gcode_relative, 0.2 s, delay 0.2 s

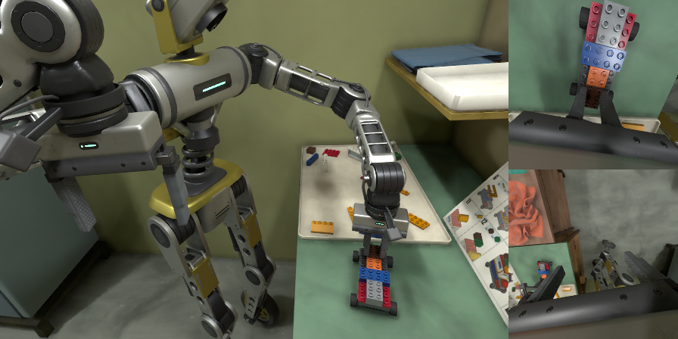R 289 -340 400, 0 0 -100, -81 -59 0, 110. L 476 83 61, 0 0 -100, -95 -31 0, 24. Base. Camera 587 -455 609, -56 66 -51, 80 60 -10

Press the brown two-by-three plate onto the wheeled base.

T2 G91 G1 X1.1 Y0.0 Z-2.1 A0.0 B0.0 C0.0 S0.2
